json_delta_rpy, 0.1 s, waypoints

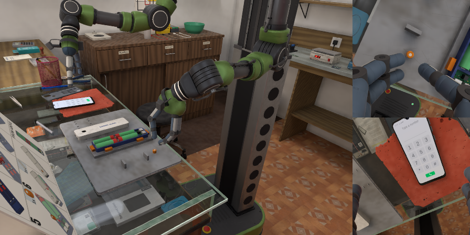R 671 -162 134, 3 1 -100, -29 -96 -2, 126, tips 0 -75 146, 12 74 147, -12 74 147. L 490 257 56, 36 4 -93, 47 -87 14, 17, tips 0 18 145, 12 -16 146, -12 -16 147. Base. Camera 762 871 488, -41 -78 -47, -89 45 5

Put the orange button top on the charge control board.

{"right": {"position": {"x": 0.5, "y": 0.2, "z": -0.3}}, "left": {"position": {"x": 12.3, "y": 1.1, "z": -26.7}, "rotation": {"roll": -1.9, "pitch": 20.4, "yaw": 7.8}, "thumb": {"thumb_x": 0.0, "thumb_y": 0.3, "thumb_z": 0.1}, "index": {"index_x": 0.0, "index_y": -0.1, "index_z": -0.4}, "middle": {"middle_x": 0.0, "middle_y": -0.1, "middle_z": -0.5}}, "base": {"forward": 0.0, "left": -0.6, "turn_left": 0.0}}
